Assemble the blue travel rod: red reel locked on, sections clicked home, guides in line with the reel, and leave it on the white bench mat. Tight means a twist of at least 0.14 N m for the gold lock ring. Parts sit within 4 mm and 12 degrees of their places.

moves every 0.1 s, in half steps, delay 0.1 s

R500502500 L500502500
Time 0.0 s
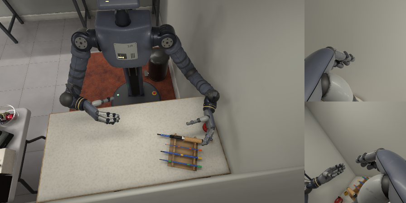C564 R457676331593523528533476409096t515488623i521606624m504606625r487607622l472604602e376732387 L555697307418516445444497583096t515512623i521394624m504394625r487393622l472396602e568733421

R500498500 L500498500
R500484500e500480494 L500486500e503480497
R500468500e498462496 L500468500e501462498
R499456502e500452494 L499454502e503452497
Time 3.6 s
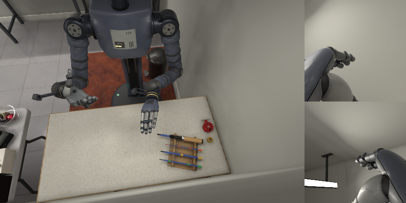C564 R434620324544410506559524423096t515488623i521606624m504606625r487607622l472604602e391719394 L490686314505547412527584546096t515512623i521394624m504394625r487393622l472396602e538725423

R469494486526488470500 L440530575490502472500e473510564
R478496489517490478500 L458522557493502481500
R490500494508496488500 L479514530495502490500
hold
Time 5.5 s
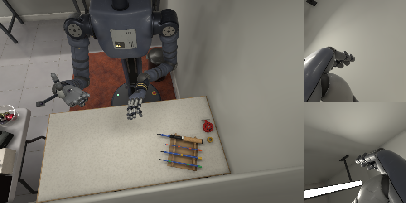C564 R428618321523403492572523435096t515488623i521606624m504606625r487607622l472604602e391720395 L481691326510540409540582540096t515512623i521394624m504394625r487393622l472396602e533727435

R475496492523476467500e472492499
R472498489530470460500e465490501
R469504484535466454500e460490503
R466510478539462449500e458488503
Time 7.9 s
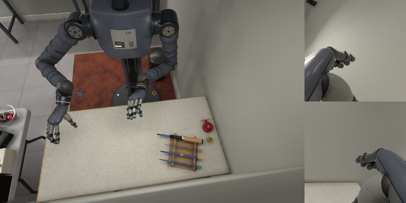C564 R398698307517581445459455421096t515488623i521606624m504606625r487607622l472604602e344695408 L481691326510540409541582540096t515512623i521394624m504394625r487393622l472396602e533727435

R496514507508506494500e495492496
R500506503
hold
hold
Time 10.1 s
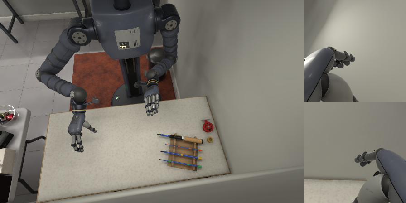C564 R436701296532583455477460411096t515488623i523606624m506606625r490540566l479539559e356694381 L512691335533540415529582549096t515512623i521394624m504394625r487393622l472396602e534727452

B500500575
B500500576
L502504501 B500500574
B500500571
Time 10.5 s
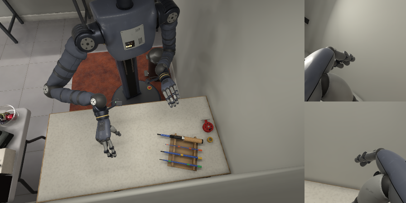C564 R467701294540583462495460408096t515488623i523606624m506606625r490540566l479539559e374694359 L534691348550540423518582554096t515512623i521394624m504394625r487393622l472396602e531727469

L500502500 B500500564
B500500556
B500500547
B500500536
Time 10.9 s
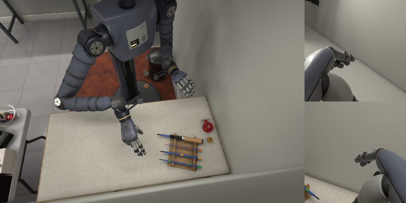C564 R494701297546583470511460409096t515488623i523606624m506606625r490540566l479539559e391694345 L550691362563540433508582556096t515512623i521394624m504394625r487393622l472396602e527727480

R497502500 L498502499 B500500524
R496502499 B500500512
R496502499 L497502497 B498500508
B494500516
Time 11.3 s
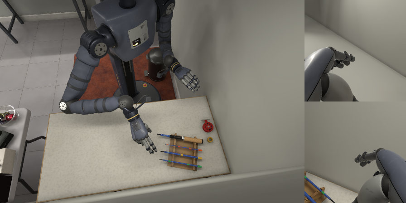C564 R501701299547583472516461410096t515488623i523606624m506606625r490540566l479539559e396694341 L554691366566540436505582557096t515512623i521394624m504394625r487393622l472396602e524727483

L499502502 B490500532
R502500504 L500502506 B486499547
L502502507 B482499559
R503500503 B479499566
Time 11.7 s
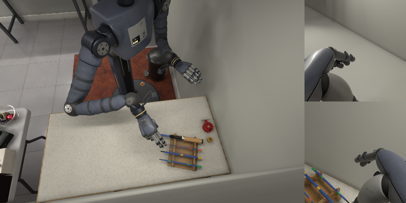C564 R519701311551583480530460413096t515488623i523606624m506606625r490540566l479539559e406694337 L561691386575540447496582557096t515512623i521394624m504394625r487393622l472396602e515727495

B478499569
B478499569
B479499565
B482499557
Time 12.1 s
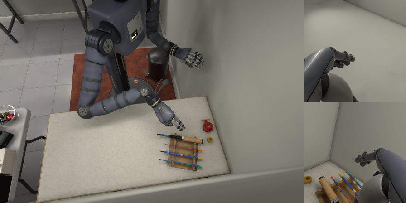C564 R536700329554583489545460420096t515488623i523606624m506606625r490540566l479539559e423694335 L564691411583540462486582555096t515512623i521394624m504394625r487393622l472396602e497727512

B486499546
B490500532
R500504497 B495500516
R498504496 L500504494
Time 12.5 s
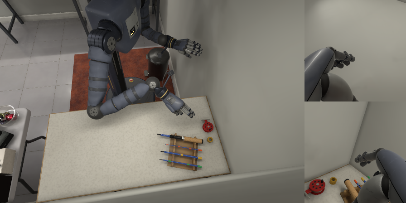C564 R545700341555583495553460425096t515488623i523606624m506606625r490540566l479539559e432694334 L563691425587540471481582554096t515512623i521394624m504394625r487393622l472396602e486727518

R498504496
hold
hold
hold
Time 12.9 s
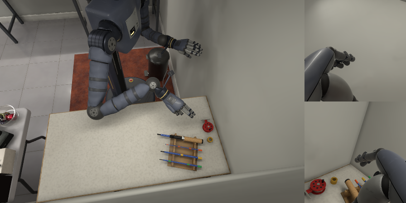C564 R545701341555583495553460425096t515488623i523606624m506606625r490540566l479539559e431694334 L564691424587540471481582554096t515512623i521394624m504394625r487393622l472396602e486727517

hold
hold
R500512494500508503500t500505501i500492501m500495500 L507504492498500499500e511500494
R499522489499518507500t500512501i500485501m500488500 L513506485497498497500e518500486
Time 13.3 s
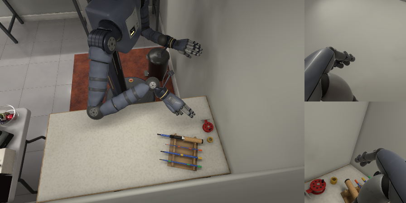C564 R544701340554584494552461424096t515489623i523603625m506605625r490540566l479539559e432695335 L564691423587539471481582553096t515512623i521394624m504394625r487393622l472396602e487727517

R500530482496526510500t500512501i501486500m500488500 L523510477493498496500e523502480
R500538476497532513500t500513500i501489500m500488500 L528510471491498495500e530502475
R501542474498534514500t500512500i500488500m500488500 L529510470491498495500e534500474
R501540474498536514500t500513500i500487500m500488500 L529508470491496495500e537496476
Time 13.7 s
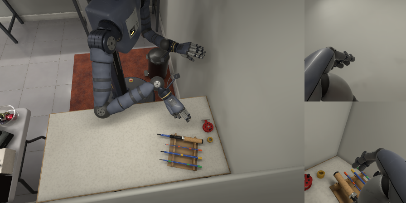C564 R544710334542589480535464413062t515508624i524582625m506586625r490540566l479539559e440701339 L570692417589534470483586547096t515512623i521394624m504394625r487393622l472396602e492727512

R500540473497536513500t500512500i500495500m500488500 L529510470491496495500e540494476
R500540473495534514500t500504500i500495500m500495500 L529510470491498495500e543494479
R501542474495534514500t500503500m500495500 L529510470491498495500e547492480
R501542474497536513500t500503500 L529510470491496495500e550490480
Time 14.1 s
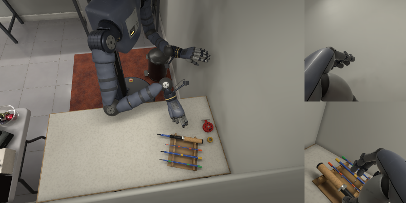C564 R543717328528591469517464408047t515515624i524576625m506578625r490540566l479539559e450706345 L576693411591529470485590542096t515512623i521394624m504394625r487393622l472396602e501726508

R500542473498536514500t500511499i499495500m500494499r500500499l500500499 L529510470491496495500e550488480
R501540474498534514500t500502500i500501500m500499500l500500501 L529510470491498495500e539488473
R501540474497534513500i500501500l500500501 L529508470492498493500e528490468
R500540473497534513500 L526508470494498495500e525490466
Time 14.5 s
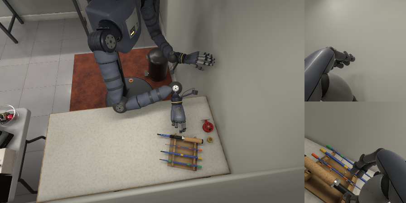C564 R543726322509592463496463407040t515520624i523575625m506575625r490540566l479539560e461708350 L583695404593523471488593535096t515512623i521394624m504394625r487393622l472396602e509723502

R500534476497528513500 L522508474493498496500
R502524483498520509500 L517508480494498498500
R501514493499512504500
L501502498
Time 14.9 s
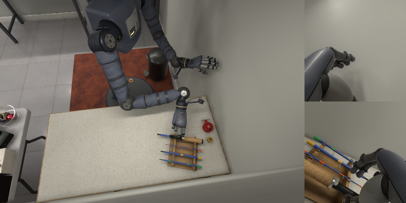C564 R542731318496592461483461409042t515519624i523575625m506575625r490540566l478539560e468708354 L587696400594520471490594532096t515512623i521394624m504394625r487393622l472396602e513722497

hold
hold
R499524486
R498546475
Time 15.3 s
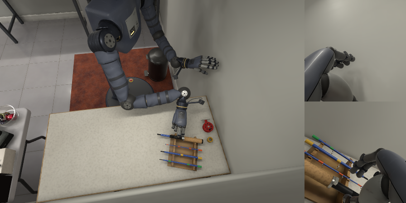C564 R542735316496592461483461410042t515519624i523575625m506575625r490540566l478539560e468709354 L587695400594520471490594532096t515512623i521394624m504394625r487393622l472396602e513722497

R497548476500498500500
R497538482
R498530487
R499524492
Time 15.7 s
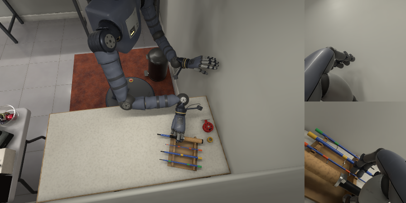C564 R542742313497592461484461409042t515519624i523575625m506575625r490540566l478539560e466710354 L587695400594520471490594532096t515512623i521394624m504394625r487393622l472396602e513722498

R500516494
hold
hold
hold
Rt500505500i500495500m500495500
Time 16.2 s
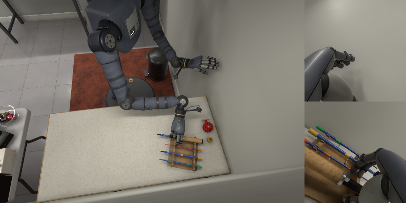C564 R542743312497592461484461409042t515519624i523575625m506575625r490540566l478539560e466710355 L587695400594520471490594532096t515512623i521394624m504394625r487393622l472396602e513722498

hold
Rt500505500i500495500m500495500
Rt500504500i500495500m500495500
Rt500504500i500495500m501495500
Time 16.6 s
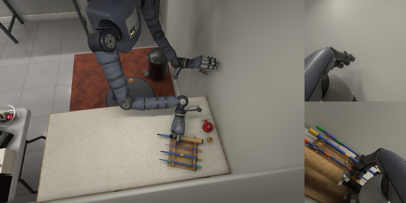C564 R542743312497592461484461409030t515524624i523569625m506569625r490540566l478539560e466710355 L587695400594520471490594532096t515512623i521394624m504394625r487393622l472396602e513722498

Rt500504500i500495500m501495500
Rt500504500i500495500m500495500
Rt500505500i500495500m500495500
Rt500505500i500495500m500495500
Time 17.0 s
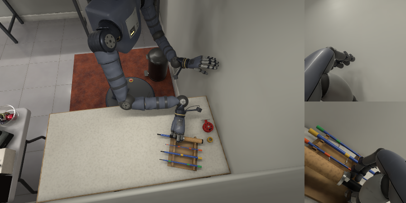C564 R542743312497592461484461409017t515530625i524561626m506562625r490540566l478539560e466710355 L587695400594520471490594532096t515512623i521394624m504394625r487393622l472396602e513722498

Rt500505500i500494500m500495500
Rt499500500i500494500m500497500
Rt500508497i499496498m500497498l500500499
Rt501517494i499494497m499494496r500500497l501500497
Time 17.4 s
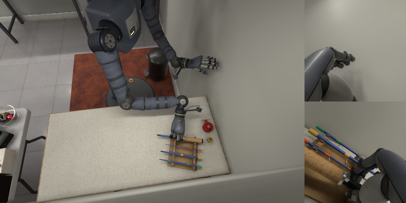C564 R542743312497592461484461409013t515530625i524558626m507559626r490540566l478539560e466710355 L587695400594520471490594532096t515512623i521394624m504394625r487393622l472396602e513722498

Rt503524491i498492496m499491495
Rt503521493r500500497l501500497
Ri498490496r500500497l501500498
Rr500500497l500500498
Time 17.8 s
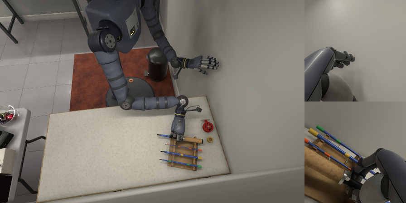C564 R542743312497592461484461409011t515534624i523559625m506559625r490540562l479539556e466710355 L587695400594520471490594532096t515512623i521394624m504394625r487393622l472396602e513722498

Rr500500497l500500498
hold
Rr500501497l500501498
hold
R502500501
Rr499501499l500501498
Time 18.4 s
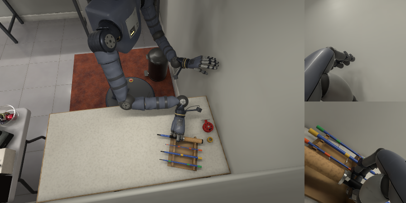C564 R542743312497592461484461409011t515534624i523558625m506559625r491541557l479541553e466710355 L587695400594520471490594532096t515512623i521394624m504394625r487393622l472396602e513722498

hold
hold
R500492500r500502499
R500478500
R500458500
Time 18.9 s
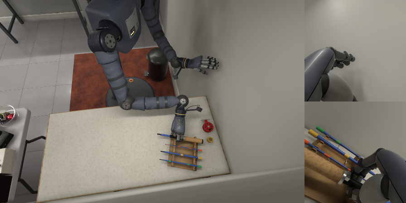C564 R542741312497592461484461409011t515534624i523558625m506559625r490543556l478541551e466710354 L587695400594520471490594532096t515512623i521394624m504394625r487393622l472396602e513722498

R502442501e506482478
R506432508506492502500
R510432516513482503500
R513450522516476503500
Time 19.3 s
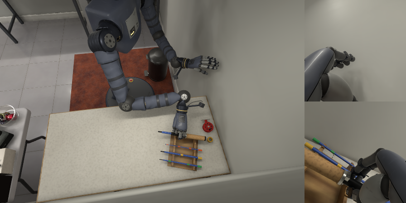C564 R543727314498594465491465407011t515534624i523559625m506559625r490543556l478541551e467706350 L587696400594520471490594532096t515512623i521394624m504394625r487393622l472396602e513722498

R516472527517472505500
R517484529519470506500
R519486527519470506500
R517488529519470503500
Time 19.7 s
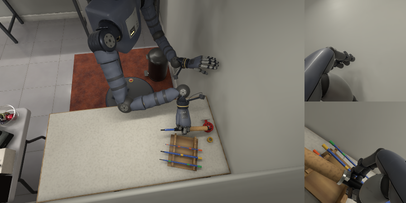C564 R547722321500598478513478403011t515534624i523559625m506559625r490543556l478541551e466704348 L587695400594520471490594532096t515512623i521394624m504394625r487393622l472396602e513722498

R517488529519470503500 L500502500
R516488527520470504500
R517486526520470504500e506484487
R519486527520468504500
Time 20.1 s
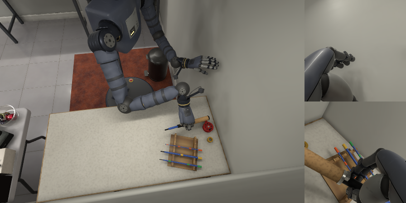C564 R551719327501600493535493407010t515534624i523559625m506559625r490543556l478541551e466703346 L587695400594520471490594532096t515512623i521394624m504394625r487393622l472396602e513722497

R519486527519468506500
R519488530517470505500
R519488530519470503500
R517488529520470504500
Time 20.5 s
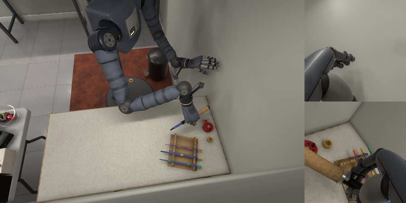C564 R555716334497600507556507418010t515534624i523559625m506559625r490543556l478541551e469701345 L587695400594520471490594532096t515512623i521394624m504394625r487393622l472396602e513722497

R519488527520470504500
R519488527520470504500
R520488528519470506500
R520488528519470506500
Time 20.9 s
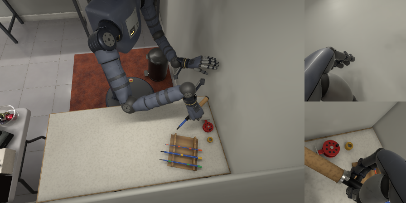C564 R559713341490597520573521435010t515534624i523559625m506559625r490543556l478541551e474698345 L587695400594520471490594532096t515512623i521394624m504394625r487393622l472396602e513722497

R520488528520470504500
R520488528520470504500
R519488530519470503500
R519488530519470503500
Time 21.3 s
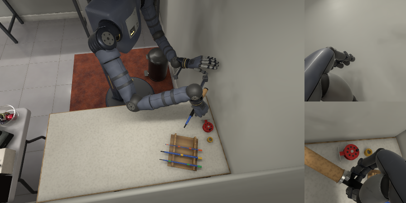C564 R563710348480593530585532457010t515534624i523559625m506559625r490543556l478541551e480695346 L587695400594520471490594532096t515512623i521394624m504394625r487393622l472396602e513722497

R519488527517472505500
R517492523514476505500
R511494518513482503500
R506498511
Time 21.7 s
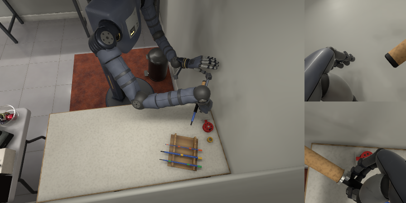C564 R566707353471588537589539478010t515534624i523559625m506559625r490543556l478541551e487691348 L587695400594520471490594532096t515512623i521394624m504394625r487393622l472396602e513722497

hold
hold
Rt502519493i498489496m500492497
hold
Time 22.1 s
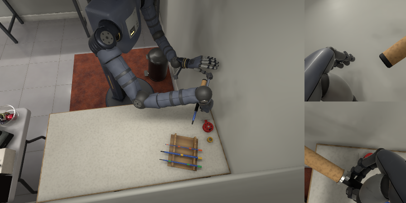C564 R566707354471588537590539478011t515534624i523559625m506559625r490543556l478541551e487691348 L587695400594520471490594532096t515512623i521394624m504394625r487393622l472396602e513722497

hold
L493508481497500497500
L484514457495500493500
L474520432492502491500
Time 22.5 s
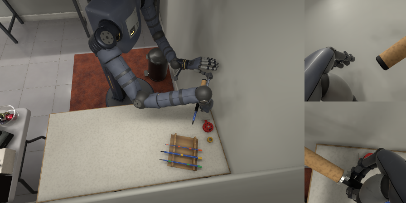C564 R566707354471588537590539478010t515534624i523559625m507559625r490543556l478541551e487691348 L585697396594517471492595530096t515512623i521394624m504394625r487393622l472396602e513721494

L469524417491502489500e518480434
L467526413491502489500e533466426
R500500500 L473526418492502491500e539454422
Rt501512496m499494498 L494522434494502492500e534452428
